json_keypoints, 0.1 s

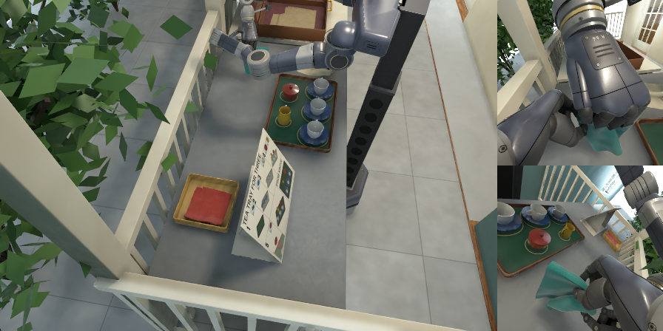R 527 9 193, 0 0 -100, -54 84 0, 0, tips 16 40 123, 17 56 124, 7 45 63, -10 43 56, -22 42 51. L 577 21 169, -43 -25 -87, -49 87 0, 0, tips 16 -38 122, 16 -56 123, 7 -44 63, -10 -41 57, -21 -40 52. Base. Camera -64 1333 1270, 24 -52 -82, -91 -42 0
{"right": {"points": [527.1, 8.8, 312.9, 532.6, 0.9, 192.9, 521.8, 17.7, 192.9], "thumb": [15.6, 40.4, 122.5], "index": [16.6, 55.6, 123.6], "middle": [6.6, 44.6, 62.9], "ring": [-9.9, 42.8, 56.4], "little": [-21.8, 41.9, 51.3]}, "left": {"points": [628.6, 50.9, 272.7, 571.8, 29.9, 168.7, 581.6, 12.5, 168.7], "thumb": [16.0, -37.7, 122.0], "index": [16.5, -55.7, 122.9], "middle": [6.6, -43.8, 63.4], "ring": [-9.5, -40.7, 57.4], "little": [-21.3, -40.4, 52.2]}, "base": [0.0, 0.0, 0.000]}

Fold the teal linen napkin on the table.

{"right": {"points": [527.1, 8.6, 312.9, 532.7, 0.6, 192.9, 521.7, 17.8, 193.0], "thumb": [15.7, 45.1, 120.9], "index": [17.4, 50.8, 121.9], "middle": [6.7, 44.6, 63.3], "ring": [-10.0, 43.0, 56.5], "little": [-21.4, 42.0, 51.3]}, "left": {"points": [628.5, 50.8, 272.7, 571.5, 30.1, 168.6, 581.7, 12.2, 168.7], "thumb": [15.9, -40.6, 121.4], "index": [17.2, -52.8, 122.4], "middle": [6.6, -44.6, 63.1], "ring": [-10.5, -41.6, 56.7], "little": [-21.3, -41.3, 51.6]}, "base": [0.1, 0.1, -0.001]}
